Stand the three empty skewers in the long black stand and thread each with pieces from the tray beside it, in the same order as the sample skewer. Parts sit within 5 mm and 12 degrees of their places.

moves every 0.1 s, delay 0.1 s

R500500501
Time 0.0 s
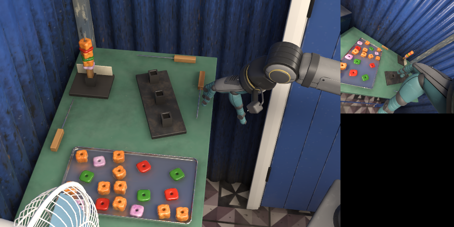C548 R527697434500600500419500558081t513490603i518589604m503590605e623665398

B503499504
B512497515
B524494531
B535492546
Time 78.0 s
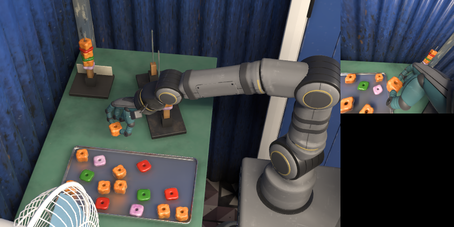C548 R463726445472592472429500570014t514520591i514557592m506537554e570665423

R499455502500475500500m500501499
R501458503500475500500
R504463507500475500500
R509470512500475500500
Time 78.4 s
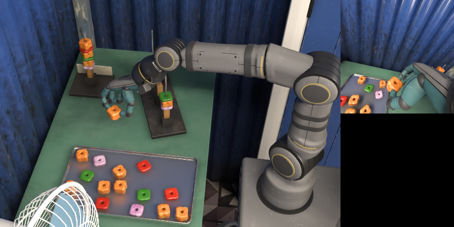C548 R463711446481592465412500548015t514520591i514557592m506538553e571665426

R514477517500476500500
R518483520500476500500
R522488523499476500500
R524492526499475500500
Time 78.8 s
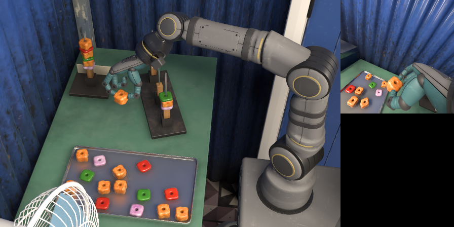C548 R469703452492592461402500518015t514520591i514557592m506538553e568665431

R526495528499475500500
R528498530500475500500
R529500531500476500500
R531501531500476499500
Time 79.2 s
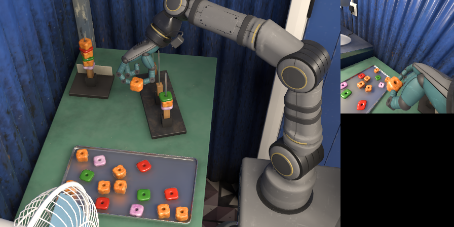C548 R477702460502591460400499494015t514520591i514557592m506538553e565666436

R531502532500476499500
R530502531500476499500
R527502528500479500500
R522501523499482499500
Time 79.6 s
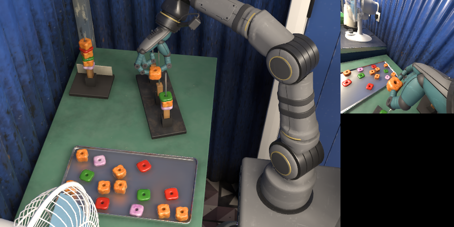C548 R488702470513592462406500467015t514520591i514557592m506538553e561667443

R515501515499488499500
hold
hold
hold
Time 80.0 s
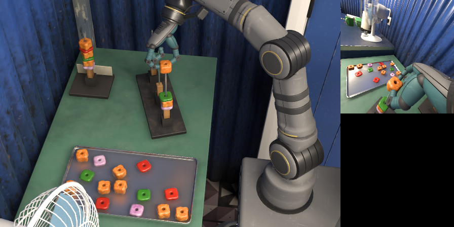C548 R493703475518591463411500455015t514520591i514557592m506538553e558669449

hold
R499503500
R499507500501500500500
R499513500
R499519500e504500501
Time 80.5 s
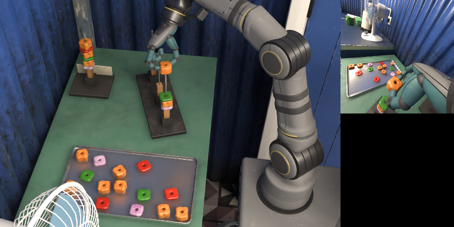C548 R493705475519591464411500454015t514520591i514557592m506538553e558669449

R499532501
R499543501
R500548501
R500545500i501496499
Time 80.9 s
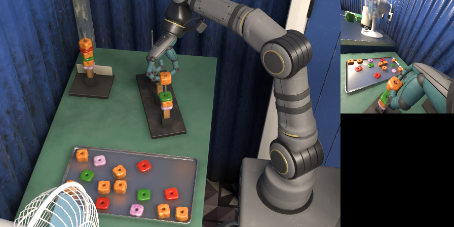C548 R493717476519591464411500454015t514520591i514557592m506538553e559670450

R500532500t500501500i500498500
R500518500t500499500i500501500
Rt500498500
R499502500t500498499i500502499
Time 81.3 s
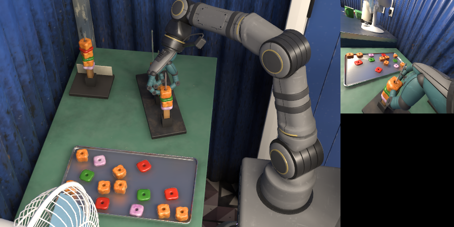C548 R493725476519591464411500454016t514519591i514558592m506538553e559670451

Rt500497500
Rt499495500i499504500
Rt499497500i499504500
Rt500499500m500499504
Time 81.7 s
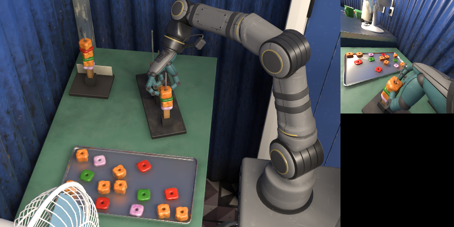C548 R493725476519592464411500454023t513514591i514562592m506538553e558670451

R500491500t500497500i500505500m500498506
R500475500m500498506
R500457500t500498500m500500505
R499443500m500500504
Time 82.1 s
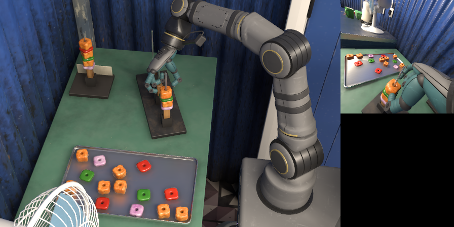C548 R493721476519592464411500454026t513512591i513566592m506536559e559670450

R500446489
R501462470500501500500
R502488452
R502513443499502500500
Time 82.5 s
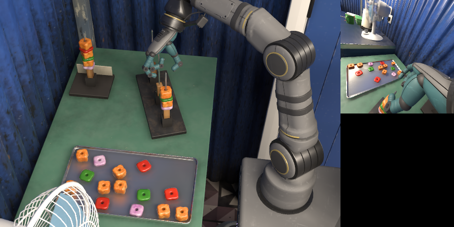C548 R493705468518592465411500455027t513512591i514567592m506536562e562667444

R502531443499502500500
R502542446499502500500
R503547448500502500500
R503548449500502500500
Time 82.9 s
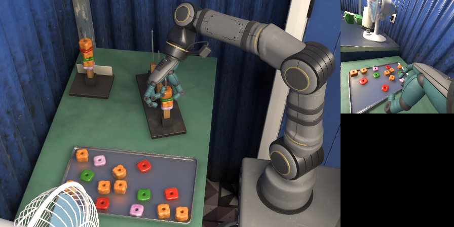C548 R494717449517591463410500457027t513512591i514567592m506536562e568665432

R503549450500502500500
R502549450500502500500
R502550451500502500500
R502551452500502500500
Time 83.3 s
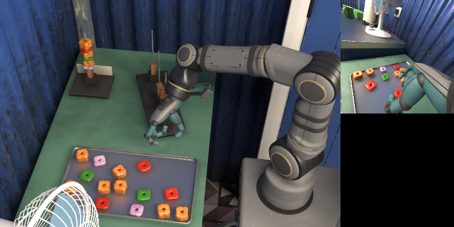C548 R495732435517591463409500459027t513512591i514567592m506536562e572665426

R502550459500502500500
R502546469500502500500
R501535481
R501520491
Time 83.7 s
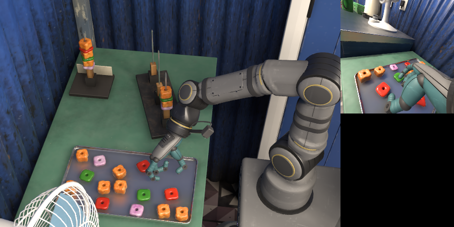C548 R496749421516591462408500461027t513512591i514567592m506536562e572665426

R500508497
hold
hold
hold
R502506495
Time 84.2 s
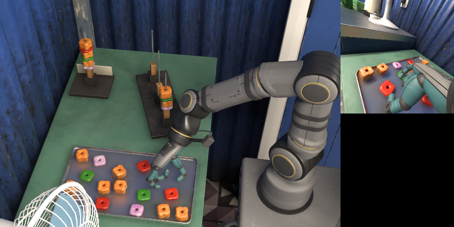C548 R496751420516591463408500461027t513512591i514567592m506536562e571665427

R504513489
R505517488
R504517491t500503500i500497500
R502513496t500505500i500495500
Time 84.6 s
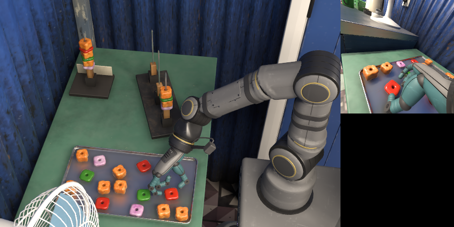C548 R497756417516591462408500461026t513512591i514566592m506536562e570665427

R500509499i500495500
Ri500495500
Rt500502500i500495500
R500502500i501495500
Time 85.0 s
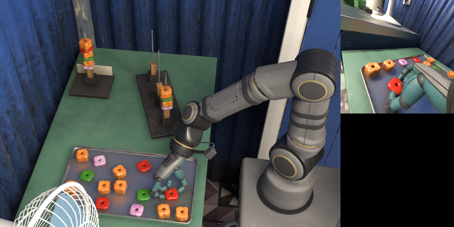C548 R497758416515591462408500461020t514516591i514561591m506536562e569665428

Rt499498500i500499500
Rt499501499i500498499m500500499
Rt499503500i500497499m500500497
R500493502
